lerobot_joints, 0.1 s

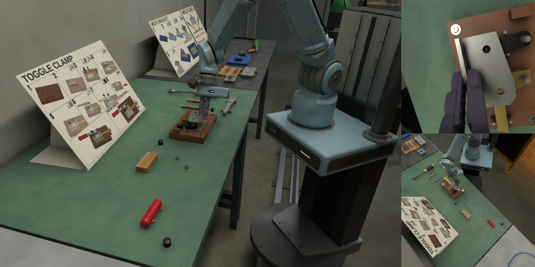R joints -12 31 -42 131 59 54 27, 456 -78 930, 27 32 -91, 77 -64 0, 3. Torso joints 523. Base. Camera 823 767 1363, -34 -80 -49, -92 39 1
{"j1.pos": -11.6, "j2.pos": 31.2, "j3.pos": -41.9, "j4.pos": 131.2, "j5.pos": 59.1, "j6.pos": 53.9, "j7.pos": 26.9, "grip.pos": 5, "t1.pos": 522.9, "forward.pos": 0.0, "left.pos": 0.0, "turn_left.pos": 0.0}

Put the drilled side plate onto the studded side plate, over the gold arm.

{"j1.pos": -11.2, "j2.pos": 31.4, "j3.pos": -41.8, "j4.pos": 131.6, "j5.pos": 59.6, "j6.pos": 53.7, "j7.pos": 26.1, "grip.pos": 0, "t1.pos": 522.9, "forward.pos": -0.1, "left.pos": -0.1, "turn_left.pos": 0.0}
